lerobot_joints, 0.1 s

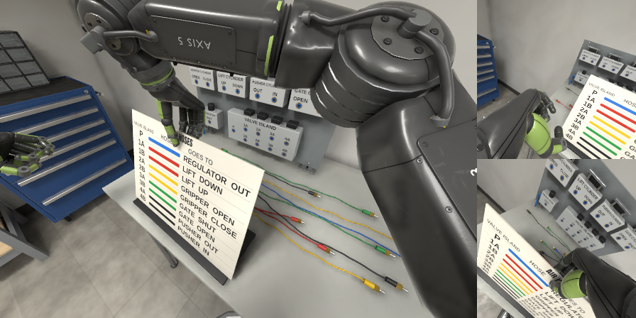R joints 125 -11 -94 63 -76 100 -80, 434 134 1126, -22 12 -97, 86 -45 -25, 1, tips 15 40 125, 21 57 125, 4 55 125, -13 52 122, -28 53 109. L joints -27 75 56 99 -64 70 -153, 407 433 1088, 15 -77 -62, -98 -18 -1, 15, tips 17 -25 107, 17 -68 108, 6 -44 74, -10 -40 66, -21 -39 60. Torso joints 365. Base. Camera 106 3 1343, 76 -2 -65, -2 -100 0
{"right_j1.pos": 125.3, "right_j2.pos": -11.5, "right_j3.pos": -93.5, "right_j4.pos": 63.2, "right_j5.pos": -76.5, "right_j6.pos": 100.2, "right_j7.pos": -80.0, "right_grip.pos": 1, "right_thumb_x.pos": 15.0, "right_thumb_y.pos": 39.8, "right_thumb_z.pos": 124.8, "right_index_x.pos": 21.1, "right_index_y.pos": 57.3, "right_index_z.pos": 125.2, "right_middle_x.pos": 4.0, "right_middle_y.pos": 54.6, "right_middle_z.pos": 125.3, "right_ring_x.pos": -12.6, "right_ring_y.pos": 51.7, "right_ring_z.pos": 122.3, "right_little_x.pos": -28.0, "right_little_y.pos": 52.6, "right_little_z.pos": 109.5, "left_j1.pos": -26.7, "left_j2.pos": 74.5, "left_j3.pos": 56.0, "left_j4.pos": 98.7, "left_j5.pos": -63.8, "left_j6.pos": 70.2, "left_j7.pos": -153.0, "left_grip.pos": 16, "left_thumb_x.pos": 16.7, "left_thumb_y.pos": -25.5, "left_thumb_z.pos": 106.7, "left_index_x.pos": 17.2, "left_index_y.pos": -68.1, "left_index_z.pos": 107.6, "left_middle_x.pos": 6.2, "left_middle_y.pos": -43.5, "left_middle_z.pos": 74.4, "left_ring_x.pos": -9.7, "left_ring_y.pos": -40.4, "left_ring_z.pos": 66.4, "left_little_x.pos": -21.2, "left_little_y.pos": -39.2, "left_little_z.pos": 59.7, "t1.pos": 364.6, "forward.pos": 0.0, "left.pos": 0.0, "turn_left.pos": 0.0}

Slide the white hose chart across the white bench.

{"right_j1.pos": 125.3, "right_j2.pos": -11.5, "right_j3.pos": -93.5, "right_j4.pos": 63.1, "right_j5.pos": -76.4, "right_j6.pos": 100.2, "right_j7.pos": -80.0, "right_grip.pos": 0, "right_thumb_x.pos": 17.0, "right_thumb_y.pos": 54.8, "right_thumb_z.pos": 118.8, "right_index_x.pos": 20.1, "right_index_y.pos": 49.3, "right_index_z.pos": 122.2, "right_middle_x.pos": 4.0, "right_middle_y.pos": 50.6, "right_middle_z.pos": 123.3, "right_ring_x.pos": -12.6, "right_ring_y.pos": 48.7, "right_ring_z.pos": 120.3, "right_little_x.pos": -27.8, "right_little_y.pos": 53.4, "right_little_z.pos": 109.4, "left_j1.pos": -26.7, "left_j2.pos": 74.5, "left_j3.pos": 56.0, "left_j4.pos": 98.7, "left_j5.pos": -63.8, "left_j6.pos": 70.2, "left_j7.pos": -153.0, "left_grip.pos": 16, "left_thumb_x.pos": 16.7, "left_thumb_y.pos": -25.3, "left_thumb_z.pos": 106.8, "left_index_x.pos": 16.6, "left_index_y.pos": -68.4, "left_index_z.pos": 107.9, "left_middle_x.pos": 6.2, "left_middle_y.pos": -43.6, "left_middle_z.pos": 74.5, "left_ring_x.pos": -9.7, "left_ring_y.pos": -40.4, "left_ring_z.pos": 66.4, "left_little_x.pos": -21.0, "left_little_y.pos": -39.2, "left_little_z.pos": 59.8, "t1.pos": 364.7, "forward.pos": 0.0, "left.pos": 0.1, "turn_left.pos": 0.0}
